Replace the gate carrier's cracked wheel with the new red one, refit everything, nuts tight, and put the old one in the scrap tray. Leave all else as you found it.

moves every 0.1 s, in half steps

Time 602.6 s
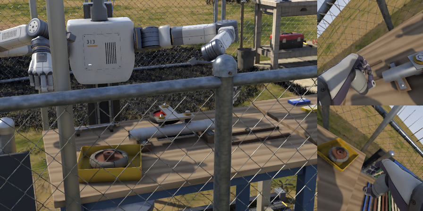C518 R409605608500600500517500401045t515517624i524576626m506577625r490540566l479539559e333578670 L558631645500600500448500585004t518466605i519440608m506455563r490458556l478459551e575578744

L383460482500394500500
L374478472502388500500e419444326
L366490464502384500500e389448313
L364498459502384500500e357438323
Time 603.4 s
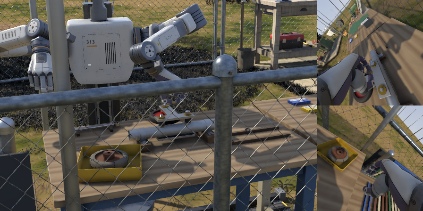C518 R409606607500600500517500401045t515517624i524576626m506577625r490540566l479539559e333578670 L510625633500600500410500456004t518466605i519440608m506455563r490458556l478459551e529557689

L437522481500446502500
L476524491500476502500
hold
L500504500
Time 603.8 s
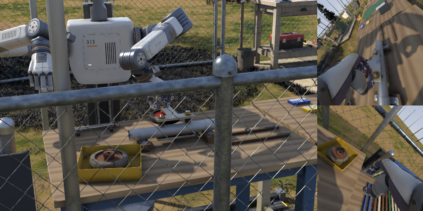C518 R409605607500600500517500401045t515517624i524576626m506577625r490540566l479539559e333578670 L502628630500600500424500435004t518466605i519440608m506455563r490458556l478459551e519560683

hold
hold
hold
hold
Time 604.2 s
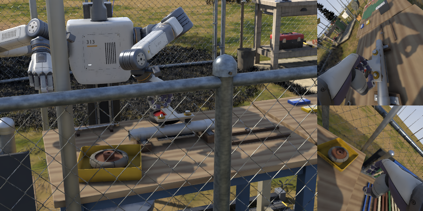C518 R409605607500600500517500401045t515517624i524576626m506577625r490540566l479539559e333578670 L502628630500600500424500435004t518466605i519440608m506455563r490458556l478459551e519560683

hold
hold
L500512500
L500524500
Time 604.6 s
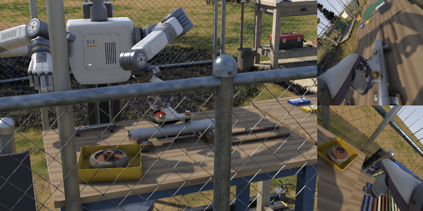C518 R409605608500600500517500401045t515517624i524576626m506577625r490540566l479539559e333578670 L502630630500600500424500435004t518466605i519440608m506455563r490458556l478459551e519560683

L498530500
L498526500
L498520500
L500514500
